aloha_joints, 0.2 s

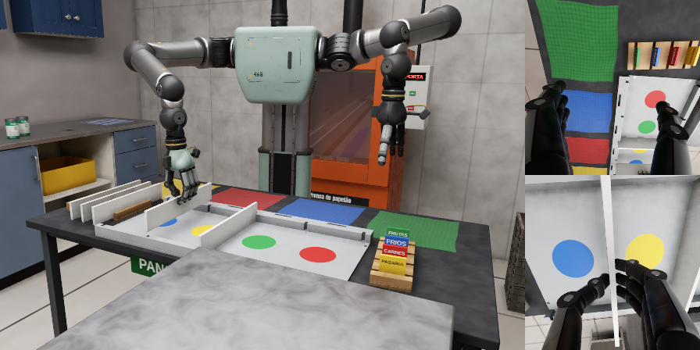R joints 87 31 -107 86 -68 1 66, 564 -166 94, 0 7 -100, 18 98 6, 1, tips 0 -10 144, 23 9 146, 0 9 146, -23 8 146. L joints 127 66 -132 110 -77 11 -62, 467 409 238, 1 -1 -100, 98 -20 1, 126, tips 0 76 145, 23 -74 147, 0 -74 147, -23 -74 147. Torso joints 815. Base. Camera 1622 367 460, -94 -25 -25, -26 96 1
[2.212, 1.149, -2.308, 1.922, -1.344, 0.183, -1.076, 1.00, 0.000, 0.076, 0.145, 0.023, -0.074, 0.147, 0.000, -0.074, 0.147, -0.023, -0.074, 0.147, 1.524, 0.536, -1.876, 1.494, -1.185, 0.024, 1.146, 0.01, 0.000, -0.010, 0.144, 0.023, 0.009, 0.146, 0.000, 0.009, 0.146, -0.023, 0.008, 0.146, 0.815, 0.000, 0.000, 0.000]

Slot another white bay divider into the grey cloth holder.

[2.212, 1.149, -2.308, 1.921, -1.343, 0.183, -1.077, 1.00, 0.000, 0.076, 0.145, 0.023, -0.074, 0.147, 0.000, -0.074, 0.147, -0.023, -0.074, 0.147, 1.509, 0.535, -1.879, 1.487, -1.169, 0.013, 1.139, 0.00, 0.000, 0.019, 0.126, 0.023, -0.008, 0.138, 0.000, -0.010, 0.137, -0.023, -0.011, 0.136, 0.815, 0.000, 0.000, 0.000]
